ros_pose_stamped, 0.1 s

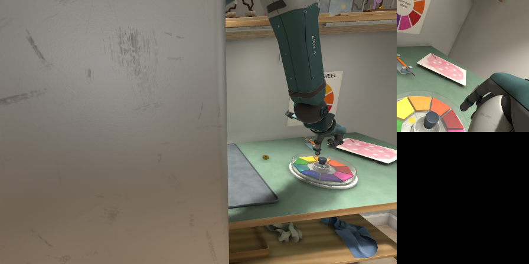R 321 -587 129, 29 -18 -94, 9 -97 21, 32, tips 15 14 125, 15 80 125, 7 44 74. Base. Camera -211 -99 406, 95 -8 -31, -10 -99 -6
pose: {position: {x: 0.3207, y: -0.5868, z: 0.1290}, orientation: {x: 0.983, y: 0.062, z: 0.142, w: 0.099}}
gripper: {position: 0.0324}
thumb: {thumb_x: 0.0152, thumb_y: 0.0143, thumb_z: 0.1246}
index: {index_x: 0.0149, index_y: 0.0795, index_z: 0.1255}
middle: {middle_x: 0.0066, middle_y: 0.0437, middle_z: 0.0743}
base: {forward: 0.0000, left: 0.0000, turn_left: 0.000}

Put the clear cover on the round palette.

pose: {position: {x: 0.2903, y: -0.5639, z: 0.1577}, orientation: {x: 0.983, y: 0.061, z: 0.130, w: 0.111}}
gripper: {position: 0.0321}
thumb: {thumb_x: 0.0151, thumb_y: 0.0146, thumb_z: 0.1246}
index: {index_x: 0.0153, index_y: 0.0803, index_z: 0.1255}
middle: {middle_x: 0.0067, middle_y: 0.0438, middle_z: 0.0741}
